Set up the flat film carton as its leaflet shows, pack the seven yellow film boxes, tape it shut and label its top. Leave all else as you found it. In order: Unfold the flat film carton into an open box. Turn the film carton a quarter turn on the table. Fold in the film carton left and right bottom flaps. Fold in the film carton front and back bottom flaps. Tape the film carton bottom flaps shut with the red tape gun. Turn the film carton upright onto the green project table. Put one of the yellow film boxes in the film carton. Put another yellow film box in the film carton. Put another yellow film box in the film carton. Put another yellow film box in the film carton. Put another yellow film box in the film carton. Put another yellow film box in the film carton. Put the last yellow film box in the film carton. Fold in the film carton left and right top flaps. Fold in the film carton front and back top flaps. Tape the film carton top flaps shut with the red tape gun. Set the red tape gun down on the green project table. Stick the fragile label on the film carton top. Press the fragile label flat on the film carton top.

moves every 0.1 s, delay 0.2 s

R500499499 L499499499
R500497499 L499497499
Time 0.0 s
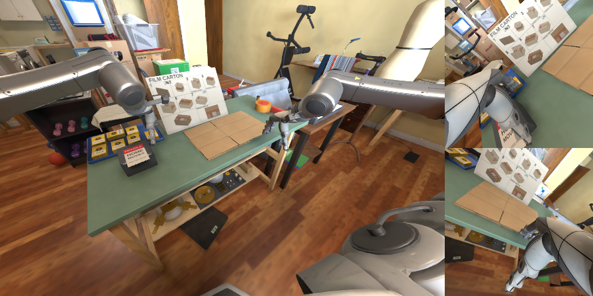C540 R552589371500600500464500593104t509490633i525612635m507613635r489613631e634532299 L434580369500600500536500407104t509510633i525388635m506387635r489387631e378532286 E479539

R500493498e500498503 L500494499e501496501
R500488498e500492503 L500488498e501490501
R499482498e499486503 L500482498e501484501
R499478498e499484503 L499478498e501481501
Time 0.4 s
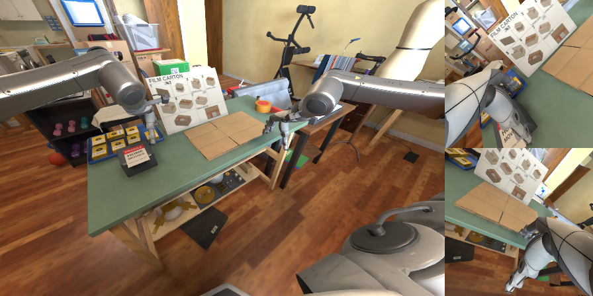C540 R552589370500600500464500593104t509490633i525612635m507613635r489613631e634532299 L434580369500600500536500407104t509510633i525388635m506387635r489387631e378532286 E479539

R500472499e499480502 L499473499e501477501
R500472499e500480502 L499472499e501476501
R500473499e499480503 L500474498e501477501
R500475499e499481503 L500474498e501477501
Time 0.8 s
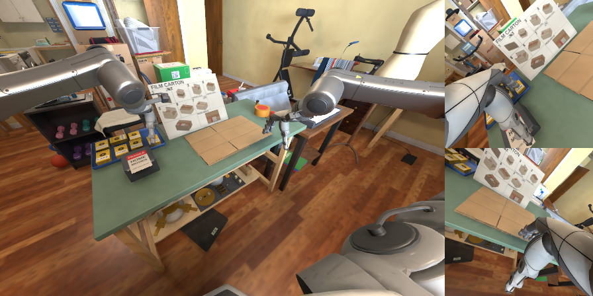C540 R552587370500600500464500593104t509490633i525612635m507613635r489613631e634532299 L434578369500600500536500407104t509510633i525388635m506387635r489387631e378531286 E479539

R500477499e500482503 L499477499e501479501
R499476498e500481503 L499476499e501479501
R499475498e499480503 L500476499e501478501
R500476499e499481503 L500477498e501479501
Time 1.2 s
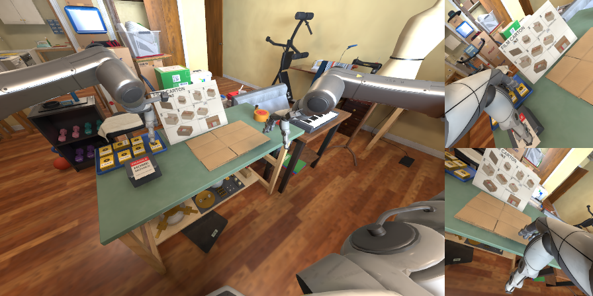C540 R552587370500600500464500593104t509490633i525612635m507613635r489613631e634532299 L434578369500600500536500407104t509510633i525388635m506387635r489387631e378531286 E479539

R500478498e500482503 L499478498e501480501
R500477498e500482503 L499477499e501479501
R499475498e500481503 L499475499e501477501
R500476499e499481503 L500476498e501478501
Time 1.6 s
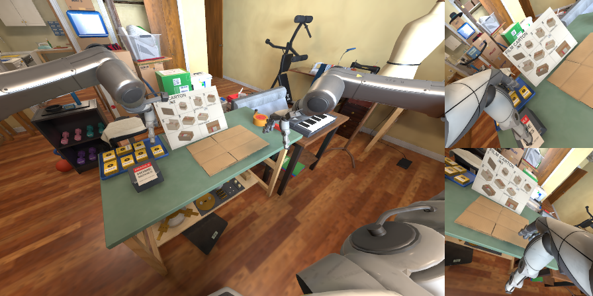C540 R552587370500600500464500593104t509490633i525612635m507613635r489613631e634532299 L434578369500600500536500407104t509510633i525388635m506387635r489387631e378531286 E479539

R500477499e499482503 L500478498e501479501
R500478499e499483503 L499478498e501481501
R499479498e500484503 L499479499e501482501
R499479498e500484503 L499479499e501481501
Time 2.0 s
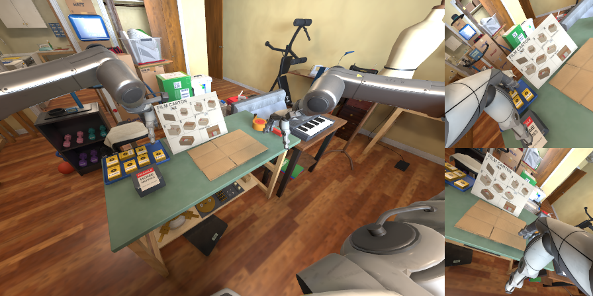C540 R552587371500600500464500593104t509490633i525612635m507613635r489613631e634531299 L434578368500600500536500407104t509510633i525388635m506387635r489387631e378531286 E479539

R500478498e500484503 L500479498e501480502
R500480498e500483503 L500479498e501480501
R500484498e500484504 L500484498e501483502
R499489499e499491504 L499490499e501490502
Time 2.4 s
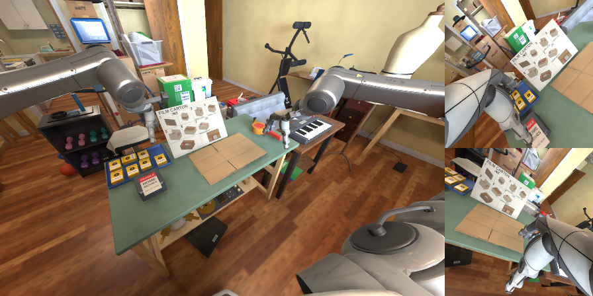C540 R552588370500600500464500593104t509490633i525612635m507613635r489613631e634532299 L434578368500600500536500407104t509510633i525388635m506387635r489387631e378531286 E479539

Re500499503
hold
hold
hold
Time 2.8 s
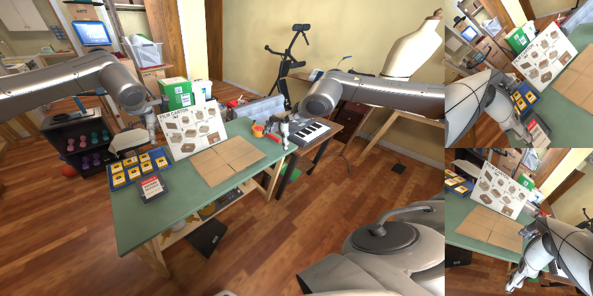C540 R552589370500600500464500593104t509490633i525612635m507613635r489613631e634532299 L434580369500600500536500407104t509510633i525388635m506387635r489387631e378532286 E479539

hold
R500498498 E510503
E534510
E562519
E579524
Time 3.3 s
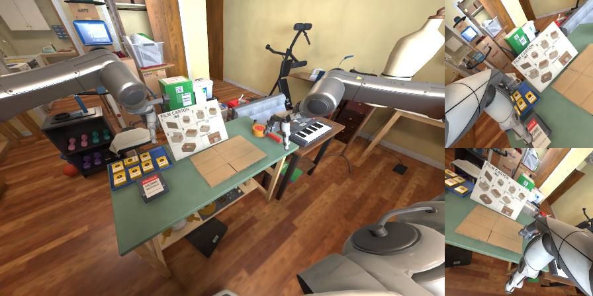C540 R557589369500600500468500595104t509490633i525612635m507613635r489613631e637532294 L439580371500600500532500405104t509510633i525388635m506387635r489387631e380532290 E481540

E574523
E550515
hold
hold
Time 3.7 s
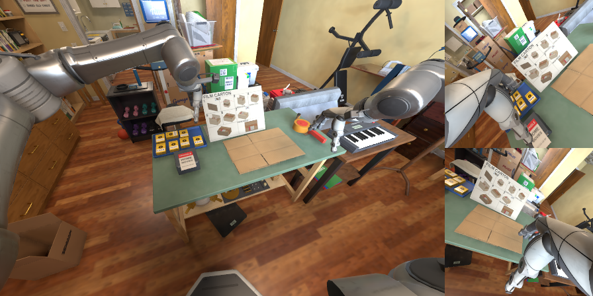C546 R596587346500600500497500600104t509490633i525612635m507613635r489613631e650530252 L484578383500600500503500400104t509510633i525388635m506387635r489387631e403530323 E498545

hold
hold
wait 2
R498500500499503503500t500502501i500498501m500498500r500498500 L497501498499497498500t500498501i500502501m500502500r500502500
R497503502497507507500t501505501i500495501m500494500r500495500 L496505498497493495500t501495501i500505501m500506500r500506500
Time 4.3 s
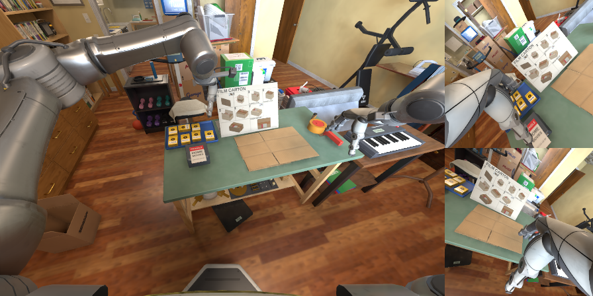C546 R600586343500600500500500600104t509490633i525612635m507613635r489613631e651529247 L489577384500600500500500400104t509510633i525388635m506387635r489387631e407529326 E500546

R496506505495513513500t501508500i500492500m500491500r500491500 L493510498494488491500t501492500i500508500m500509500r500509500
R494509507493518518500t502510500i500492499m500490500r500490500 L491515498491484489500t502490500i500508499m500510500r500510500
R493511509491522521500t502510500m500490500r500489500 L489517499490481487500t502490500m500510500r500510500
R492512510489523522500t502510500i500495499m500490500r500490500 L489518498489479486500t502490500i500506499m500511500r500510500
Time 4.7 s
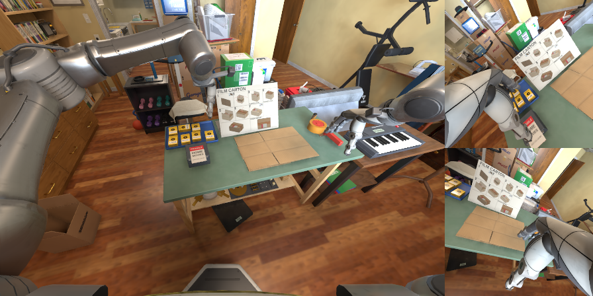C546 R598588345486599496513506599091t510497634i525604637m506605635r489606631e651535250 L488580383509599494512493401091t510503634i525396637m506395635r489395631e405533326 E500546

R491512511488524522500t502510500i500493500m500489500r500489500 L488517498489478486500t502490500i500507500m500511500r500511500
R491512511488524521500t502511500i500490500m500489500r500489500 L488517498489477487500t502489500i500510500m500511500r500511500
R491512512488524520500t502511500i500489500m500489500r500489500 L488517499489476488500t502489500i500510500m500511500r500511500
R490512512487524520500t502510500i500489500m500489500r500490500 L487516499489476488500t502490500i500511500m500511500r500511500
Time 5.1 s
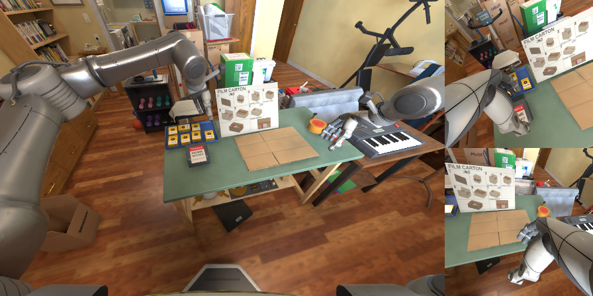C546 R594593349454588490539530587067t512510634i525595635m506592635r489592631e651545256 L484588382531594485537473411067t512490634i525405635m506409635r489408631e400541325 E500546

R490512513485524519500t501509500i500489500m500489500r500490500 L486516499488476489500t501491500i500511500m500511500r500511500
R490512513484524518500t501509500i500489500m500489500r500489500 L486517499488475489500t501491500i500511500m500510500r500511500
R489513514484524517500t501509500i500489500m500489500r500489500 L485517500488474489500t501491500i500511500m500511500r500510500
R489513514483524517500t501509500i500489500m500489500r500489500 L485516500488473490500t501491500i500511500m500511500r500510500
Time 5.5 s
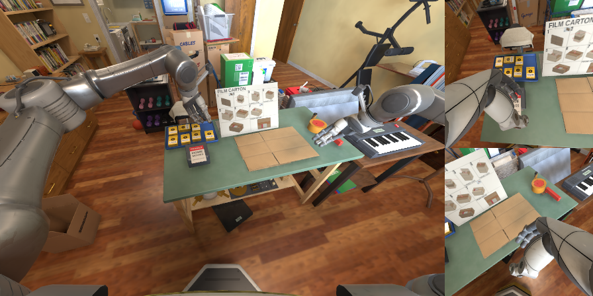C546 R589598355428569495553559561041t514522634i525581635m506578635r489578631e650554263 L480595382551584485559452435041t514478634i525419635m506423635r489422631e397548324 E500546

R489514514482524516500t501509500i500489500m500495500r500495500 L483515500488473491500t501491500i500511500m500505500r500505500
R489514514481524515500t501508500i500495500m500495500r500495500 L483516500487472491500t501492500i500505500m500505500r500505500
R488515514480523514500t500502500i500495500 L482516500487472491500t500498500i500505500r500503500
R488516514479523513500t500503500 L481516500487471492500t500497500i500503500
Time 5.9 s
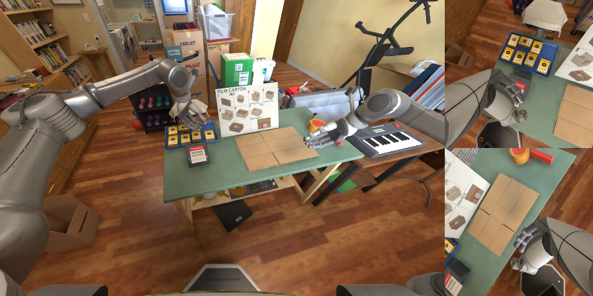C546 R585603362414550508550583525018t516533634i525567635m506567636r489567631e647563271 L475601383567574494570435470018t516467634i525433635m506433635r489433631e393555321 E500546

R487516514479523512500t500506499i500495499m500498499 L480516500487471493500t500494498i500505499m500502499
R487516514478523511500t500500501i500499500m500499500 L479517499486471493500t500500501i500501500m500500499
R486516513477523510500t500501500i500499500m500499500 L478517499486470493500t500499500i500501500m500501500
R486516512477522509500t500499500i500501500m500501500 L478517499485470494500t500493498i499504499m500502500
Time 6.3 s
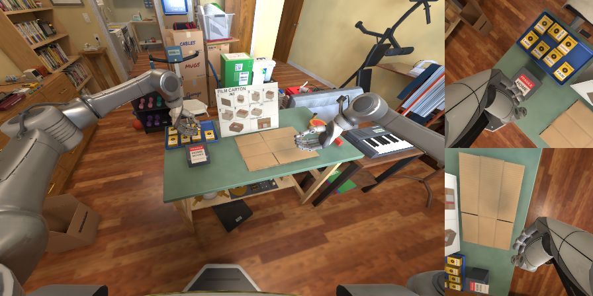C546 R580610369411538524535592483008t517539634i525563635m506563635r489565631e642570279 L468608384574566511565425513008t517461633i525437635m506437635r489435631e389561318 E500546

R485516512477522508500 L477517498485470495500t500499500i500499500m500500501
R485516511476521507500 L476517498485470495500i500498500m500499500
R485515510475521507500 L476516497485470496500
R484514509475520506500 L476516497484470496500
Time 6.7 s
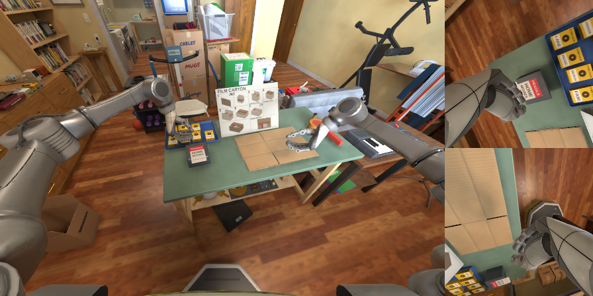C546 R575617375416537539511583445010t516538634i525563635m506564635r489565631e635576287 L459615385570565529544428553006t517459633i524438635m506438635r489435631e385567314 E500546

R484514509476519504500 L476516496484470496500t500501500
R484513508476518503500 L475516495484471497500
R484512507476518503500 L475516495484472497500
R485510506478516502500 L478514495485474497500
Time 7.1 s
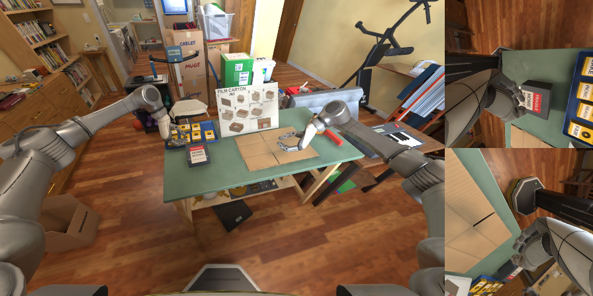C546 R569624380425547547486558420010t516538634i525564635m506564635r489565631e628581295 L449622385558570542511442581010t516462634i525436635m506436635r489435631e381571311 E500546

R488507504483512501500 L483511495489480498500
R492503503489508500500 L489507496493487499500
R496501500495504500500 L494502497497493500500
hold
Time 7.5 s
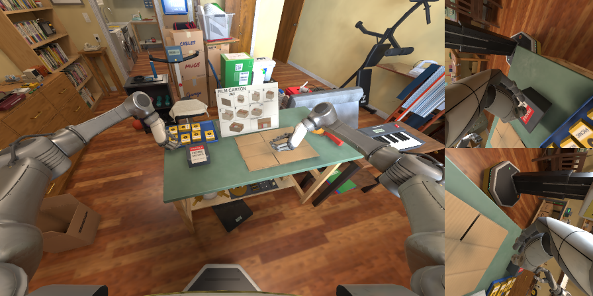C546 R564628382433558546467533411010t516538634i525564635m506564635r489565631e622583301 L440628383546576546481459589010t516462634i525436635m506436635r489435631e379574307 E500546

L500499499500500500500
R501499499
R500499499500500500500
R500499499
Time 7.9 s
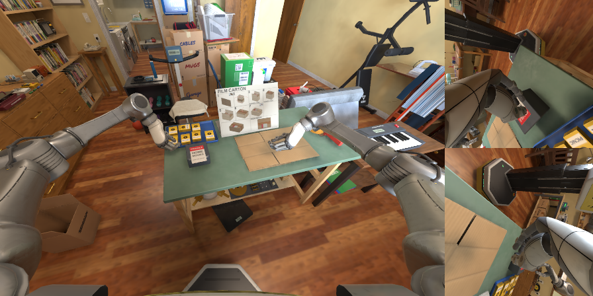C546 R563629383434559546466531411010t516538634i525564635m506564635r489565631e622583301 L439629383544577546477460589010t516462634i525436635m506436635r489435631e379575307 E500546

hold
L500498497
hold
hold
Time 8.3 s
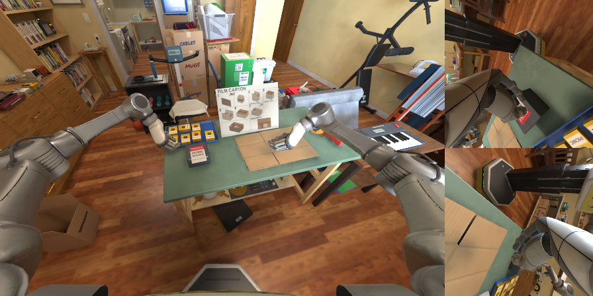C546 R563629383434560546466530411010t516538634i525564635m506564635r489565631e622583301 L439629383544577546477460589010t516462634i525436635m506436635r489435631e379574307 E500546

hold
B500498501
B501493502
B502484504
L502498499 B503475507
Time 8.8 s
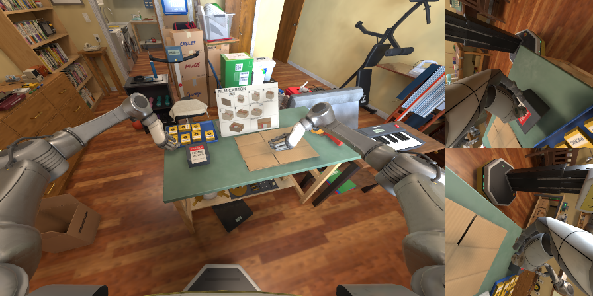C546 R564629383434560546466530411010t516538634i525564635m506564635r489565631e623583301 L439629383544577546477460589010t516462634i525436635m506436635r489435631e380574307 E500546

B504466510
B506459512
B507452514
B508445515
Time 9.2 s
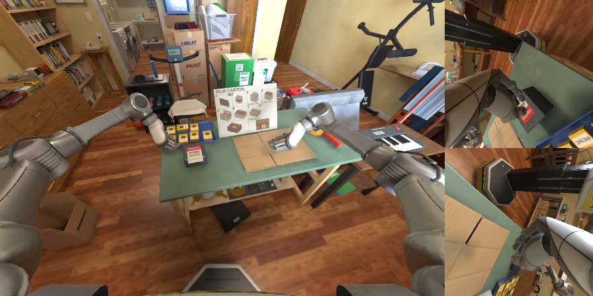C546 R564629383434560546466531411010t516538634i525564635m506564635r489565631e624583302 L440629383544577546477460589010t516462634i525436635m506436635r489435631e381574307 E500546

B508439517
B509435519
B509431520
B510428520
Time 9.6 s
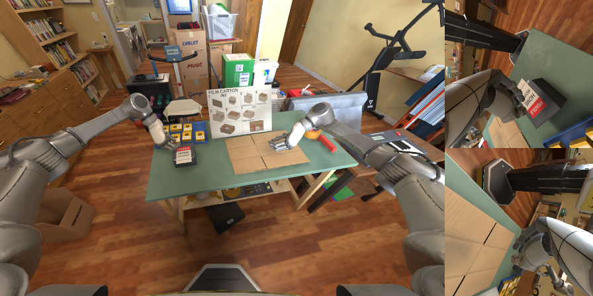C546 R564629383434560546466530411010t516538634i525564635m506564635r489565631e625583302 L439629383544577546477460589010t516462634i525436635m506436635r489435631e382574307 E500546

B510426521
B510426521
B510427521
B510428520
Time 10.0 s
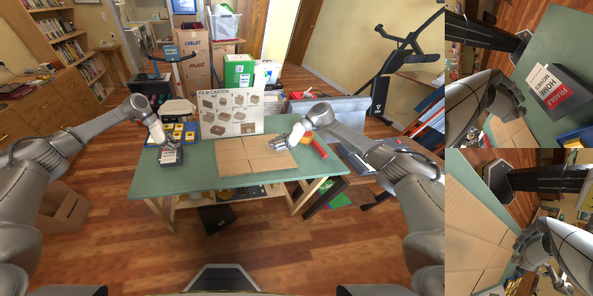C546 R563629383434560546466530411010t516538634i525564635m506564635r489565631e625583302 L439629383544577546477460589010t516462634i525436635m506436635r489435631e382574307 E500546

R499499499 B510431520
B509435519
B508440517
B507445515
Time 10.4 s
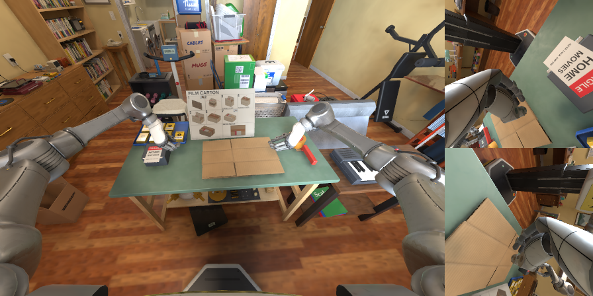C546 R563629383434559546466530411010t516538634i525564635m506564635r489565631e624583302 L439628383544577546477460589010t516462634i525436635m506436635r489435631e381574307 E500546

B507452514
B506459512
B505467509
B503475507
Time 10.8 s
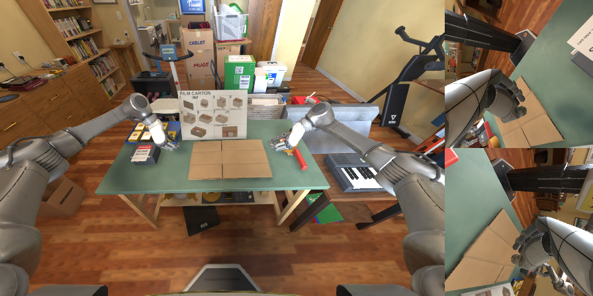C546 R563629383434559546466530411010t516538634i525564635m506564635r489565631e622583302 L439628383544577546477460589010t516462634i525436635m506436635r489435631e379574307 E500546

B502484505
hold
hold
hold
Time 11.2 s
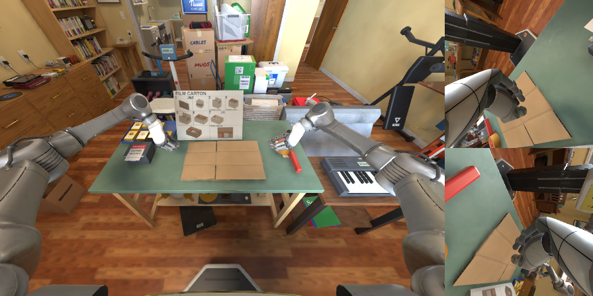C546 R563629383434559546466530411010t516538634i525564635m506564635r489565631e621583301 L438628383544577546477460589010t516462634i525436635m506436635r489435631e377574307 E500546

R498509498 L500510499
R498521498 L502521499
R497532497 L503532498
R495536497 L503537498
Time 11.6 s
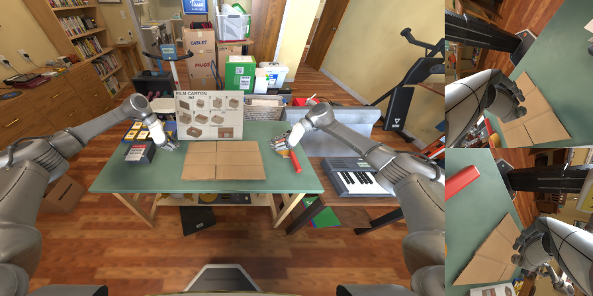C546 R563631383434560546466530411010t516538634i525564635m506564635r489565631e621585301 L439631383544577546477460589010t516462634i525436635m506436635r489435631e380576307 E500546

R495539497 L502541497
R495539497 L501540498
R496536497501501499500 L501537498501500500500
R496531497 L502532498
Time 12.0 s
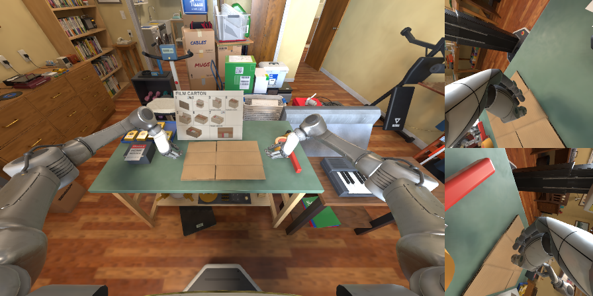C546 R561647382434559546466530411010t516538634i525564635m506564635r489565631e616592301 L440647382544577545477461589010t516462634i525436635m506436635r489435631e383584306 E500546

R496523497 L503524498
R496515498 L504516498
R493507499 L506507499
R491502499 L508501499
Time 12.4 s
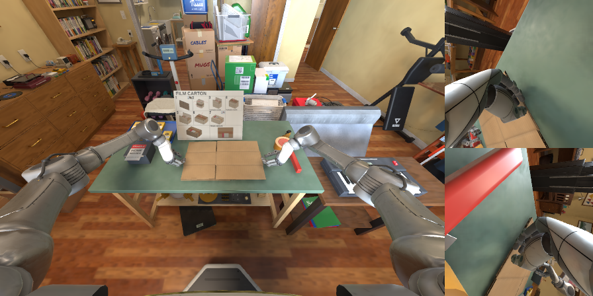C546 R560659381434559547465531412010t516538634i525564635m506564635r489565631e612597301 L441660382545577546478460589010t516462634i525436635m506436635r489435631e386590306 E500546

R491499499 L509500499
R493499499 L508500499i501498501
Ri500502501 L506499499i501497502
R495498499i500504502 L505499499
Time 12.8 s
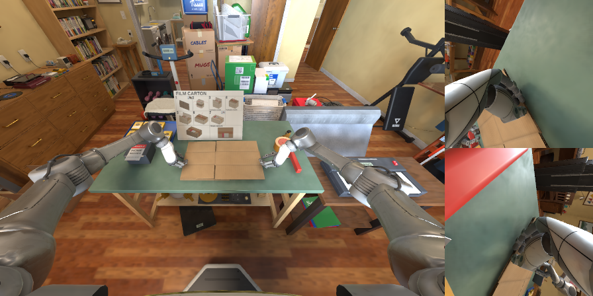C546 R557660382435560547465531412009t516538634i525561634m506564635r489565631e612597301 L443661382544577546478460589008t516462634i524439634m506437635r489435631e387590307 E500546

Ri500505502m500501501 Li500495502
Ri500506502 Li500494502
Ri500507503 L504499499500500498500i500493502
Ri500508503m500502501 L504496499500500497500i500492502
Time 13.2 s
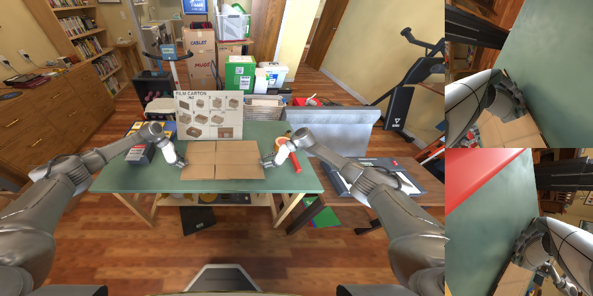C546 R557660381435560547465531412007t516538634i525559634m506563635r489565631e612597301 L444661382544577546478460589008t516462634i525440634m506437635r489435631e387590307 E500546

Ri500509503 L504492499500500495500i500491502
R494498499i500510503 L504486499500500491500i499492502
R494498499i501511503m501502501 L504481499500500488500i499494502
R499497499 L504476500500500485500i498494502
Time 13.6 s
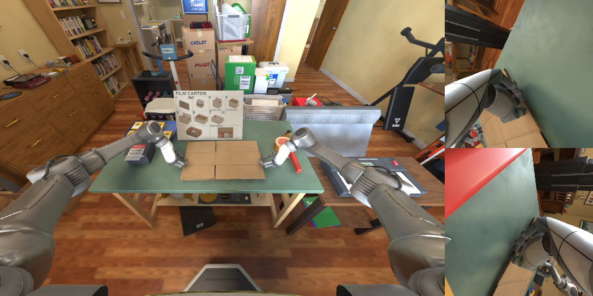C546 R557660381435560547465531412008t516538634i525560635m506563635r489565631e612597301 L443658382548575546475461589010t516462634i526436635m506437635r489435631e386590306 E500546

R502497499i500512503 L504472499500500483500
R498498499 L504467499501500483500
R491498499m500499499 L504463499501500485500
R483498499m499499499 L506457500500500489500
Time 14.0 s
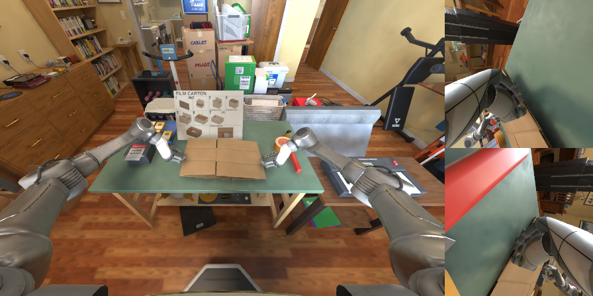C546 R559660381435560547465531412011t516538634i525565636m507565636r489565631e612597301 L444647382562564546468467589010t516462634i524436636m506437635r489435631e383591302 E500546

R478498500i500507501 L509453500
R475498499 L513449500
R473498499 L516447499500501501500i501490503
R469498499i499505501 L520446499500501504500i502488503
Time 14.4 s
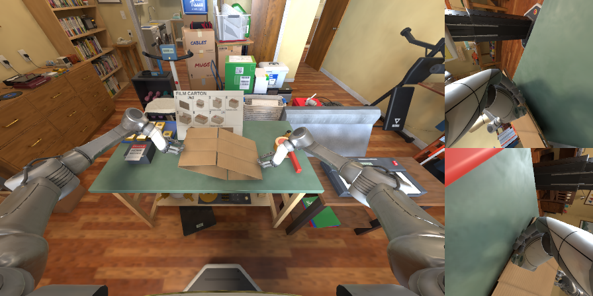C546 R553660381435560547465531412011t516538634i525566636m506564635r489565631e611598302 L446629382567558546465470589007t516462634i523441634m506437635r489435631e379586302 E500546

R466498500 L525447499500501508500i502487503
R462498500 L532450499500500511500i502486504
R459498499i500502500 L538455499500500514500i503485504
R454498499i500501500m501502502 L544466499500500516500i503484504
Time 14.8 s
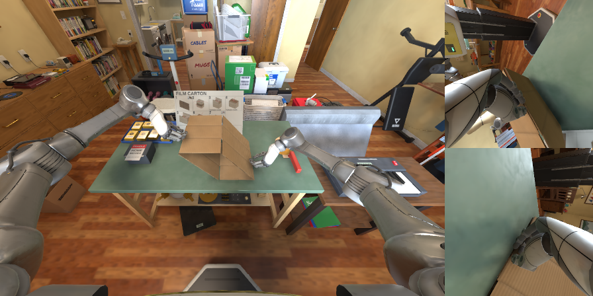C546 R541660382435560547466531412011t516538634i525568636m506562634r489563631e606599304 L455607382560565546469466589007t516462634i524441634m506437635r489435631e380573309 E500546

R453497499500500502500i500498500m501502502 L549479499500501516500i503482504
R464493500500500504500i500496499m500501500r499507503 L550495499499501513500i503481505
R481488500500500506500i500495499r499508503 L548508500499500509500i503479506
R499482500500500508500m500499499r499506502 L545516499i504478506m500498501
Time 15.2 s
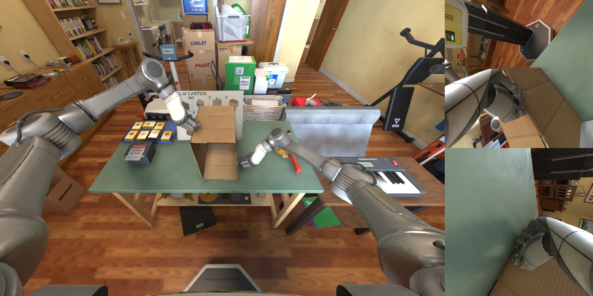C546 R524659382433558547465530411012t516538634i525567636m507564636r489562630e599601307 L472596383546576546477460589006t516462634i524442633m506438634r489435631e392561321 E500546

R513480499500500509500 L543516499500500502500i501495501
R524478498500500509500 L539514497i499505499
R529480497500500509500 L536514497501500500500i498509498
R530483498500500509500r500499500 L530515497i499509498
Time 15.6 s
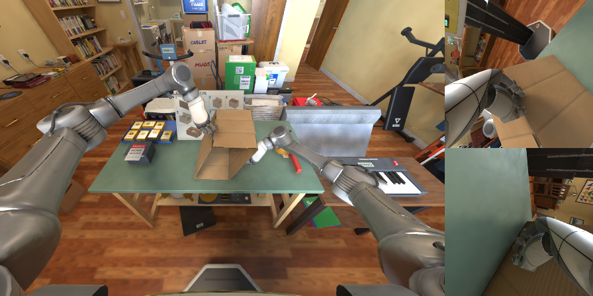C546 R528651381427550546462526411010t516538634i525564635m507563635r488567632e604601304 L490603382542579545479460589016t516462634i527425638m506436635r489435631e406562326 E500546

R529485500500500508500r500498499 L524515499i499508498
R527487500500500506500r500497499 L520514499
R525488499501500505500 L517512499
R517491498501500504500 L511508498m501500500
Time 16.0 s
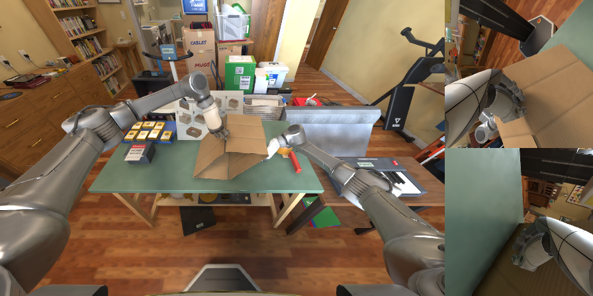C546 R540645382422542546459521411010t516538634i525564635m507563635r488565631e609601301 L501610382542578546479459589011t516463634i525435636m506436635r489435631e413565328 E500546

R508494499
R501496501500500501500 L497499498
R497496502500500501500 L494497499
L495497499
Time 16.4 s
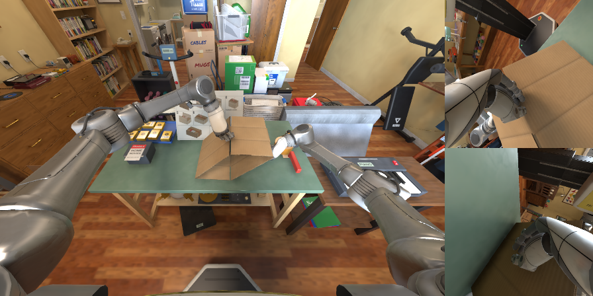C546 R545642382420539547458520412010t516538634i525564635m507563635r488564631e610600300 L503612382542578546479459589010t516462634i525436636m507437635r489435631e415567329 E500546

R498498499500500501500 Lm499500500
hold
hold
R499499499
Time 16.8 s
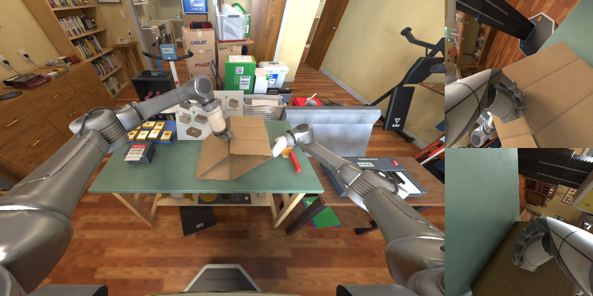C546 R544642382420538547458520412010t516538634i525564635m507563635r488564631e610600300 L503611382542578546479459589010t516462634i525436636m506437635r489435631e415566329 E500546

L499499499
hold
L499499499
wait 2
R498497500500500501500 L496497499
R497496502500500502500 L493496499
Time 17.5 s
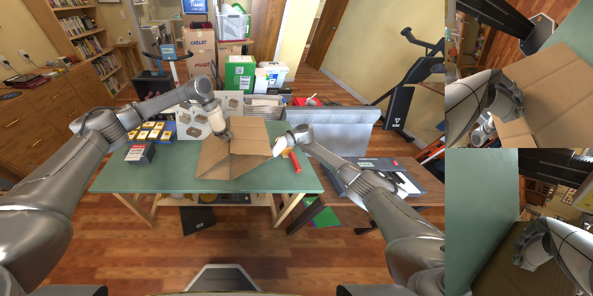C546 R544642382420537547458520412010t516538634i525564635m507563635r488564631e610600300 L503611382542578546479459589010t516462634i525436636m506437635r489435631e415566329 E500546

R496495503500500502500 L492495499
R495495503500500502500 L492495499
R495494503500501502500 L492494499
R496495502500501503500 L493494499
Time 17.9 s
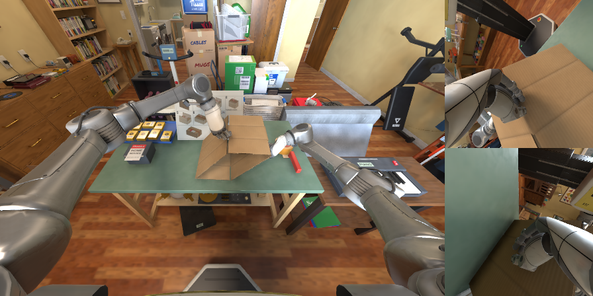C546 R543640384419535546457518411010t516538634i525564635m507563635r488564631e608600302 L500610382542578546479459589010t516462634i525436636m506437635r489435631e413566328 E500546

R497495502500500503500 L493494499
R497495502500500503500 L493494499
R495495503 L492495499
R495495503500500502500 L493495499
